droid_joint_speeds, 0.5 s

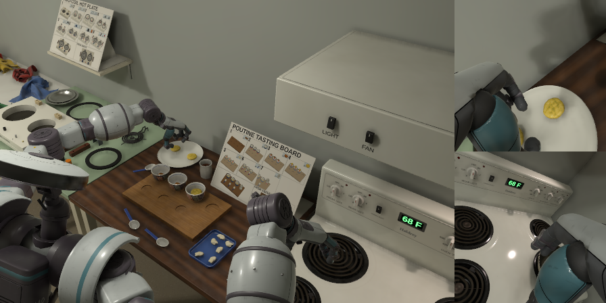R joints 109 122 -55 131 -100 92 -121, 341 -638 328, -1 0 -100, 63 -78 0, 119, tips 21 -14 152, 30 130 154, 6 130 155. L joints 110 30 -84 65 77 -55 13, 979 140 86, -1 0 -100, -92 40 1, 29, tips 24 -24 134, 24 -92 135, 9 -54 93. Torso joints 453. Camera -456 -780 1248, 74 34 -58, 41 -91 -1

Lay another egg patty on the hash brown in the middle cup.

[0.00, 0.00, 0.00, 0.00, 0.00, 0.00, 0.00, 0.00, 0.000, 0.000, 0.000, 0.000, 0.000, 0.000, 0.000, 0.000, 0.000, -0.05, -0.19, 0.14, -0.64, 0.20, 0.02, -0.55, 0.76, 0.000, 0.000, 0.000, 0.000, 0.000, 0.000, 0.000, 0.000, 0.000, 0.000]
